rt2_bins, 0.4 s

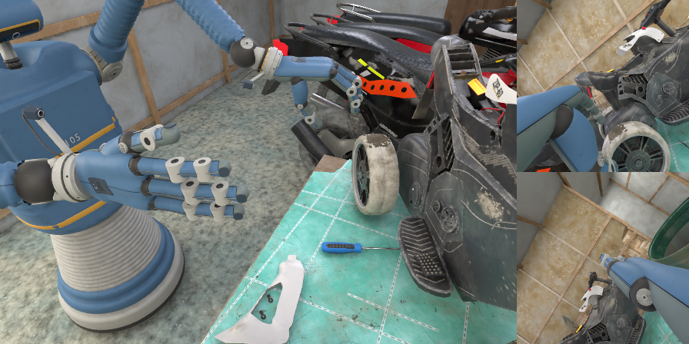R 847 -122 507, 46 88 7, 88 -47 7, 46, tips 92 165 118, 47 229 154, 8 245 163, -30 231 156. L 942 344 339, 44 17 -88, -82 -32 -47, 88, tips 26 -18 198, 37 -132 199, 7 -132 200, -22 -132 194. Camera 1188 -488 783, -43 67 -60, 87 48 -8

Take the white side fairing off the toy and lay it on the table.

0 128 128 128 128 128 128 179 128 128 128 128 128 128 128 128 128 128 128 128 71 125 129 127 136 129 109 128 128 128 128 128 128 128 128 128 128 128 128
